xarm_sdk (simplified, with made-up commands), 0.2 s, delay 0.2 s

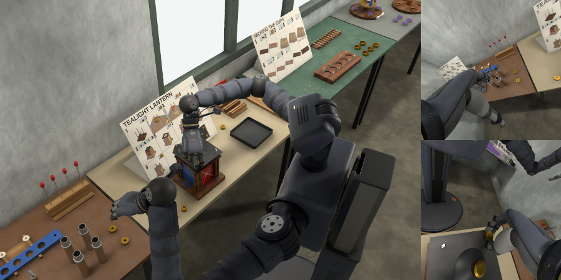R 463 -45 190, 0 1 -100, -57 82 1, 17, tips 16 30 124, 24 61 125, 6 62 125, -10 42 56, -22 41 51. L 442 343 347, 0 0 -100, -100 0 0, 96, tips 15 12 123, 21 -106 124, 4 -106 125, -13 -107 122, -28 -104 102. Base. Camera -26 826 1287, 32 -64 -70, -90 -45 0
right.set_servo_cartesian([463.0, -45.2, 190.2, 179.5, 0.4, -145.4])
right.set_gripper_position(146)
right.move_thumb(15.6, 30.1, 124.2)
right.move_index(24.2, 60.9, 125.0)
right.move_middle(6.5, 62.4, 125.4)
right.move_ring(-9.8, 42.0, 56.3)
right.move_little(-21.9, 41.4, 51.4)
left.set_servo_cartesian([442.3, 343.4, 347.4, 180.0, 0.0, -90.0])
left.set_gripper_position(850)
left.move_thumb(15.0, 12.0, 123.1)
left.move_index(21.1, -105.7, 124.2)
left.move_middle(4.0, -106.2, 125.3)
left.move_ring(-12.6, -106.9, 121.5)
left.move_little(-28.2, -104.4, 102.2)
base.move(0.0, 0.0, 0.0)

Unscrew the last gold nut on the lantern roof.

right.set_servo_cartesian([463.7, -45.7, 190.3, 179.6, 0.0, -147.1])
right.set_gripper_position(25)
right.move_thumb(15.6, 31.8, 124.3)
right.move_index(24.1, 60.1, 125.3)
right.move_middle(6.7, 61.4, 125.4)
right.move_ring(-9.9, 42.1, 55.9)
right.move_little(-21.7, 41.9, 51.0)
left.set_servo_cartesian([442.6, 343.4, 347.2, 179.9, 0.0, -90.0])
base.move(0.1, 0.2, 0.0)
